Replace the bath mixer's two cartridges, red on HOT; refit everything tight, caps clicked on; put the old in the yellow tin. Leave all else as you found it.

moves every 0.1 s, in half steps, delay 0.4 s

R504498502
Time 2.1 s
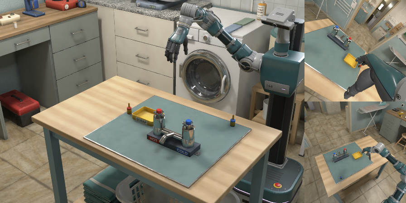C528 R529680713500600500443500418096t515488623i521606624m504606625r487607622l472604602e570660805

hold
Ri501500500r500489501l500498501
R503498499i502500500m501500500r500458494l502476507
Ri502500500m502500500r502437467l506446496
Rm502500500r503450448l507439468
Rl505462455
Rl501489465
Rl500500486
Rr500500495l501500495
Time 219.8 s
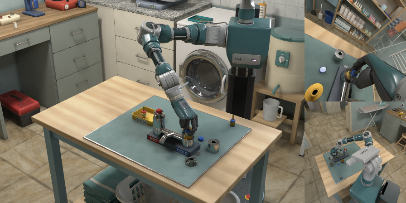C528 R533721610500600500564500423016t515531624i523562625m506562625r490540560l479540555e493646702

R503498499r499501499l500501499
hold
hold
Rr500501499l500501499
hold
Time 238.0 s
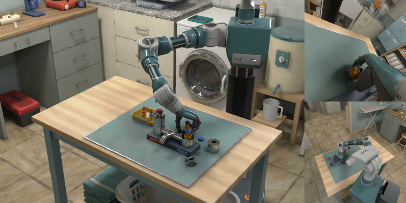C528 R534737637500600500596500526047t515516624i524578626m507578626r490540566l479539559e492665702

Ri500494500
Rt500504500i500494500m500494500
Rt500501500i500493500m500497500
Rt500502499i500498499r500500499
Rt500508499i499498499m499498499r500500498l501500498
Rt501513498i499497499m499496498r500500497
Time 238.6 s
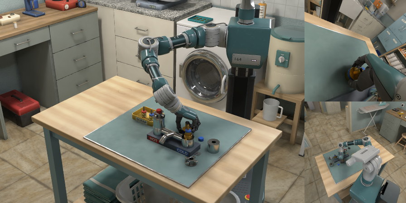C528 R534736637500600500596500526038t515519625i524572626m507572626r490540567l478539560e492665702

Rt501511498i499496499r500500497l501500497
Rt501511498i499494499m500494498r500500497
Rr500500497l500500497
Rr500500497
Rr500500497l500500498
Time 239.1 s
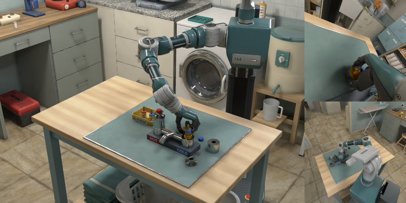C528 R534736637500600500596500526035t515521624i524571626m506572625r490540563l479539557e492665702

Rr500500497l500501498
R502492501t501514497i499492498m500493498l500501498
R501482503500498500500r499501498l500501498
R502464501500492500500t501515497l500501498
R503448499500480500500m500493498
R504436491500470500500r500501499
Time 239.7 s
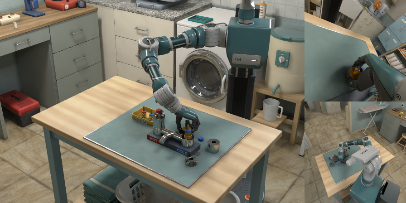C528 R534736637500600500596500526035t515521624i524571626m506571625r491540559l479540554e492665702

R503432479500464500500
R502432463500462500500e534474441
R501436454500460500500t500515497r500502499e543474432
R501438450499460502500e550470431
R501438450499460502500
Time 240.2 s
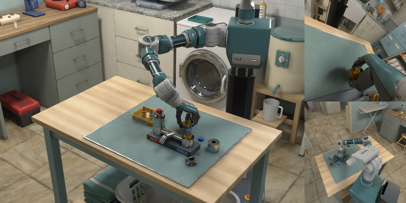C528 R533727636500600500593500538035t515521624i524570625m506571625r490541557l478541552e493662700

R499436449499462502500
R500436447500460500500
R502446453500462500500e574472435
R505456460500466500500e577452443
R504464469499470502500e580438451
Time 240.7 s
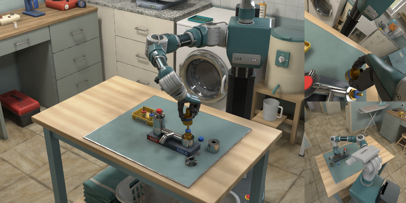C528 R533710624500600500573500569035t514521624i524570625m506571625r490543556l478541551e506654681

R503476475499474502500e581444458
R500486480497478501500e571462465
R500506487497480501500e549490474
R501522494499480502500
R503546499499482502500
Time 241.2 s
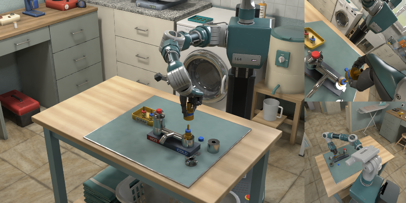C528 R533699614501600501551499586035t514521624i524570625m506571625r490543556l478541551e520645670

R501556503499484502500e498542490
R502552505e492542494
R503538504t502515497e495536496
R503518504
hold
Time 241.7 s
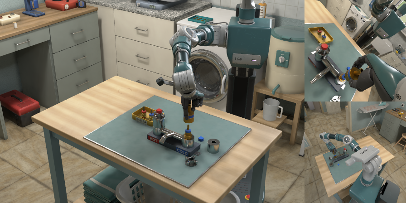C528 R532702610500600500535500594035t514521624i523570625m506571625r490543556l478541551e531642664

R503498504
hold
hold
hold
hold
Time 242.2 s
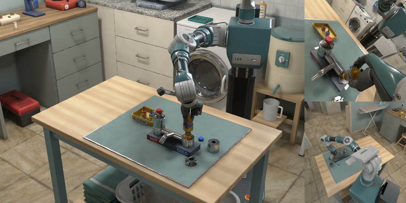C528 R532710610500600500531500595035t515521624i524570625m506571625r490543556l478541551e529648664

hold
hold
R505498504
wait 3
R503500504
R503506504
R503510504
R503510504e497524496
R503508504e497522496
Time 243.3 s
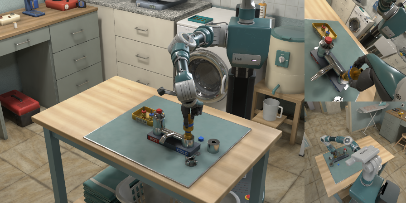C528 R532710610500600500531500595035t515521624i524570625m506571625r490543556l478541551e529647664

R502510505
R503510504500500500500
R503510504
R504508502
R504508502
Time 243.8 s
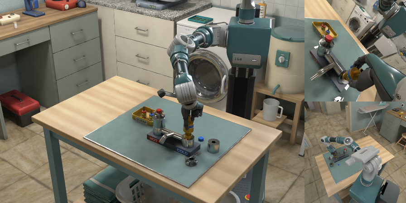C528 R532713610500600500531500595035t515521624i524570625m506571625r490543556l478541551e528650664

R503508504
R503510504
R503510504
R504510502
R504510502
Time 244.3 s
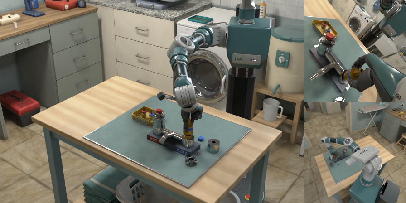C528 R532716610500600500531500595035t515521624i524570625m506571625r490543556l478541551e528652664

R503510504
R503506504
R503504504
R503498504
hold
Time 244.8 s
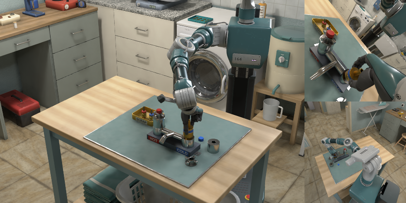C528 R532719610500600500531500595035t515521624i524570625m506571625r490543556l478541551e528654664

hold
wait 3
R503500504500506500500t502518496i499492499m500492498
R503500504500514500500t502522495i499490498m500490497
R503500504500526500500i499489498
R503500504500538500500
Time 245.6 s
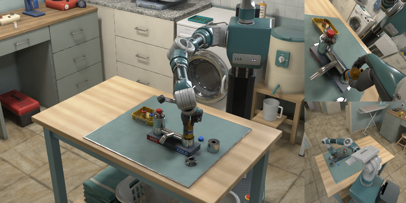C528 R532718610500600500531500595035t515521624i523570625m506571625r490543556l478541551e528654664

R505500504500556500500t503522494
R505500504500572500500e456498528
R505500504500592500500
R505500504502606501500
R505500504501614498500e405514586
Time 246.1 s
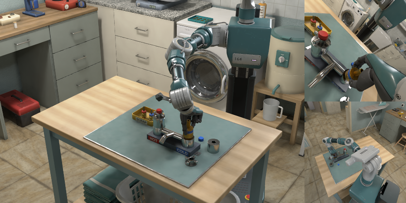C528 R532719610500600500555500584034t514521624i524569626m507571625r490543556l478541551e523655666

R505498503501616498500
R505498503500618500500
R506498501500616500500t506523495m499490497e437480588
R506498501500610500500
R506498501500604500500e472454560
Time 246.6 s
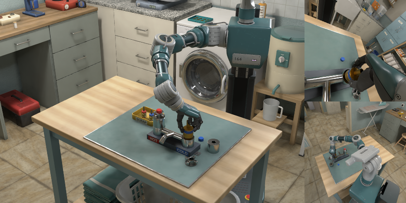C528 R533719611500600500598500521034t514521624i524569626m507570625r490543556l478541551e508654678

R506500501500592500500
R506500501499578502500
R506500501499568502500e519426502
R507500499499564502500
R506500501499558502500e540422481
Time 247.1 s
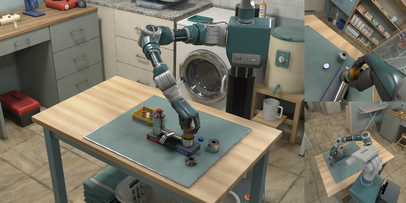C528 R533719610500600501569500428034t514521624i524569626m506570625r490543556l478541551e494645701

R506500501499552502500e529454485
R506500501500548500500e513484491
R506500501500548500500e501506494
R506502501502556501500e487534494
R504502500501578503500e483560485
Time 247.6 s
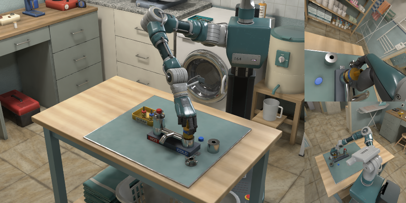C528 R533719610500600500527500404034t514521624i524569626m506570625r490543556l478541551e499630700

R503502499501600503500e494572466
R503500499501612503500
R503500499501614503500
R504502500501616503500
R504502500501616503500
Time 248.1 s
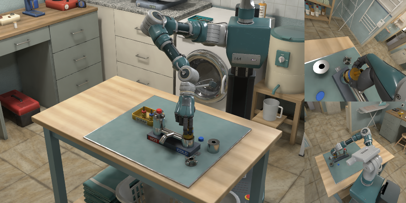C528 R533719610501600500465501406034t514521624i524569626m506570625r490543556l478541551e499637696

R503502499502616501500e569518424
R502500501502616501500
R502502501502616501500e565520442
R504502502502612501500
R504500502502596501500e551526457
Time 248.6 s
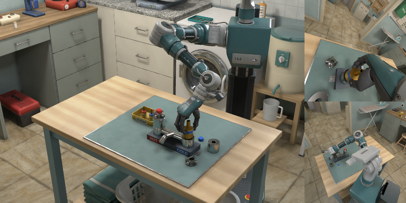C528 R533719609501600499403500477034t514521624i524569626m506571625r490543556l478541551e512641678

R502502501503576499500t504515497i499493498m500493498
R502502501503552499500t500503500i500498500m500498500
R502502501500532500500t499499500i499500500m500501500
Rt500498500i500501500m500501500
R504500502500504500500t500498500i500502500m500501500
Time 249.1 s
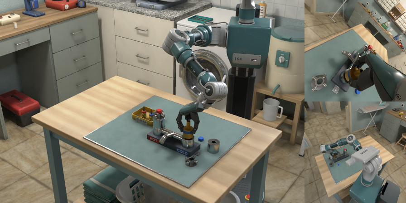C528 R532719610500600500419500559034t515522624i524570626m506571625r490543556l478541551e524646667

Rt500498500i500502500m500502500
Rt500494500i500508500m500506500r500499502l500499502
Rt501496500i500507500m500506500r500497503l500499504
R503498504500486500500i500504500m500503500r500498506l500499503
R505498504500464500500t501500500r500499504l501499505
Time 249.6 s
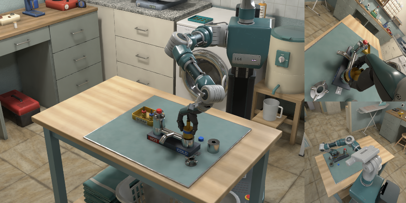C528 R532719609500600500429500570040t514519625i524572626m506574626r490543556l478541551e525648666

R505498504499434502500e478476519
R504498502497408501500r500500502l501499504
R502498501498392499500r500500502l500500502e455466541
R501498503500388500500r500500502
R502498501499388502500r500500502e443476557
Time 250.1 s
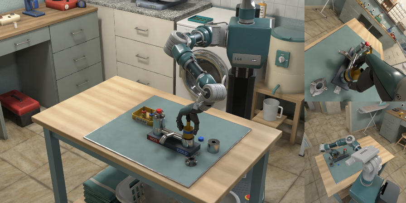C528 R533719610500600500419500558049t515515625i524578626m506579626r490540562l478540557e524647667

R504498502497388501500r500500502
R502498501498388499500e436490572
R501500503500388500500e426516583
R502498501500386500500
R502500501498386499500
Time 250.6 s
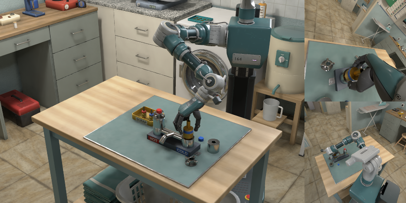C528 R533719610500600500405500470049t515515625i524578626m506579626r490540565l478539559e513639678

R500496500498396499500
R501498503498412499500e474506545
R502498501499424497500
R503498499499428497500
R500500500498432499500e487534514
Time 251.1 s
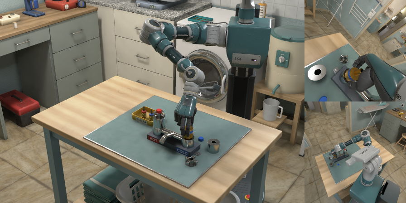C528 R533719610499600500480500402049t515515625i524578626m506579626r490540566l478539559e495643700

R500498500498432499500e487552509
R501498503500430500500e489572499
R503498504500422500500
R502500505498416499500
R503500504498406499500
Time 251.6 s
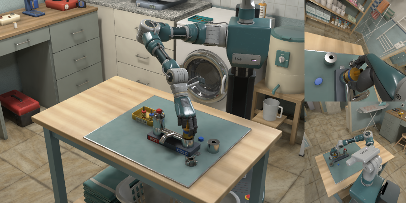C528 R533719610500600500540500408049t515515625i524578626m506579626r490540566l478539559e492648705

R504498502498396499500
R504498500497388501500
R504498502497386501500e565514402
R504500502497386501500
R501498503499386502500
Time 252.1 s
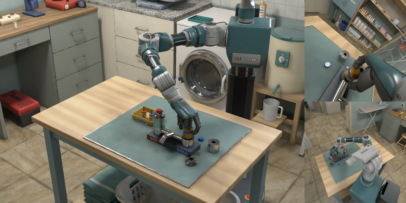C528 R533719610500600500591500460049t515515625i524578626m506579626r490540566l478539559e495661696

R501498503499386502500t500506500i500494500m500494500e597500406
R501500503499384502500
R502500501499392502500i500493500m500494500
R503500504500404504500t500505500i500493500m500494500
R501498503500434504500t499500500i500493500m500494500
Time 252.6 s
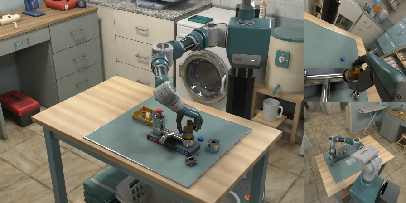C528 R533719610501600499585499553046t515516625i524577626m506577626r490540566l478539559e513663674

R499496502498474504500i500498499m500494499
R499498502499524502500t500507499i499494499m500498499
R499498502499572502500t501516497i499491498m500495498r500500498l500500498
R499498502501604503500t503524494i498487497m500491496r500500497l501500497
R499496502501616503500t504524494i498486496m500489496
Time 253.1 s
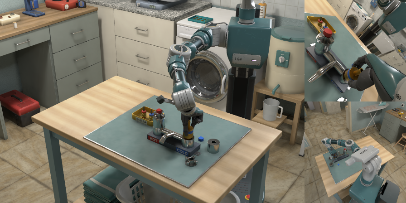C528 R533719610501600500534499594037t515518625i524571626m506569626r490540566l478539559e526660664

R501496503502618501500r500500497l501501498
R501496503502620501500r500500497l501500498
R501496503502620501500t505523494l500500498
R501496503500620500500t506523494r500500497l500500498
R501496503500616500500
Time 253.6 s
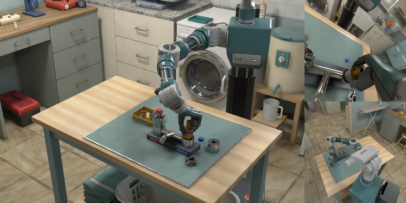C528 R533719610500600500586500551034t513521624i524570626m506569625r490540563l479539557e515662672

R501496503500610500500r500501497l500501498
R503496504500602500500
R503496504499588502500
R503496504499576502500t506522494m499489496r499501499l500501498e495416520
R503496504500570500500e520360496
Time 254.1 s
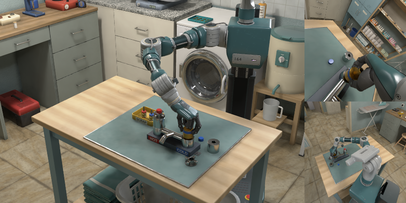C528 R533719610500600501586500448034t514521624i524570626m507570625r491540558l479540553e493662699

R503496504500568500500e524378491
R502496505500570500500r500501499e516442494
R505498504500568500500e501500498
R505498504500568500500e493534497
R505498504500582500500e500540482
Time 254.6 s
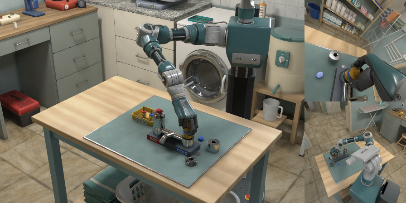C528 R533719610500600501538501407034t515521624i524570626m506569625r490542557l478542551e493643703

R505498503499600502500
R508498502499612502500
R506498501499616502500
R506498501500618500500e559498415
R506498501500618500500
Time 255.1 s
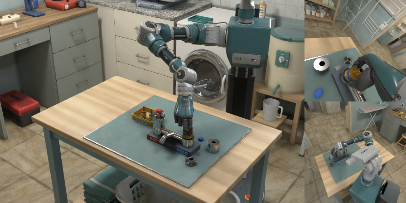C528 R532719610500600501472501404033t517521624i524570626m506569625r490542556l478542551e494646700

R506498501500618500500e574498417
R504498500502616501500
R504496500502616501500e567514436
R504498500500616500500e564518444
R504498500499604502500e561504454
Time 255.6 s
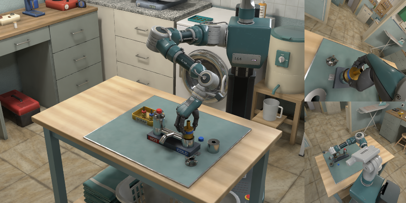C528 R532719610500600500408500462034t516521624i524570626m506569625r490542556l478542551e504646684

R504498500499586502500t502518496i498488497m500493498r500501500e552498465
R503496499499560502500t501507499i499495499m500497499r500501500
R503496499498538499500t500499500i500501500m500501500r500499500e520504485
R503498499498518499500t501499500i500501500r500499500
Rt501498500i500502500m500501500
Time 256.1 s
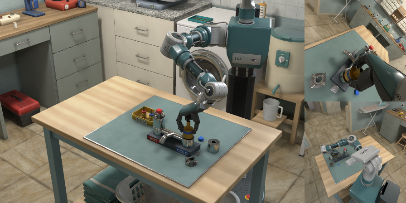C528 R533720610500600501414500551034t516521624i524570626m506569625r490542556l478542551e520648669

R502498501499502502500t501498500i500502500m500501500
Rt500495500i500505500m500505500r500500501l500500501
Ri500506500m500508500r500500503l500499503
Rt499498500m500506500r500499504l501497504
Ri500502500r500498507l501498505
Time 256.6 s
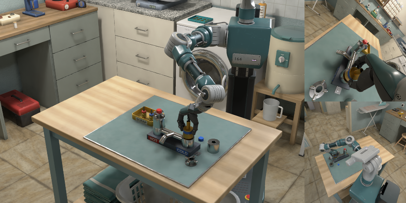C528 R533719610500600500429500570039t516518624i524573626m506572626r490542556l478542551e525648666

Rr500499505l500499503
Rm501500500r500500504l500500502
Rr500500502l500500502
Rr500500502
Rl501500502
